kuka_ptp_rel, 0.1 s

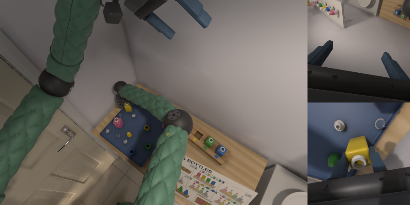R joints 81 9 -113 69 -91 64 -136, 859 79 72, 0 0 -100, -30 95 0, 43. L joints 91 -6 -35 86 -95 97 -115, 659 -281 913, 0 -75 -67, 42 61 -68, 110. Torso joints 919. Base. Camera 335 -315 1169, 46 17 -87, 25 -97 -6

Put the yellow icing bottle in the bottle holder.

R: PTP_REL {A1 0.48, A2 0.31, A3 0.15, A4 0.64, A5 0.13, A6 0.33, A7 0.19}
R: GRIP(32.4)
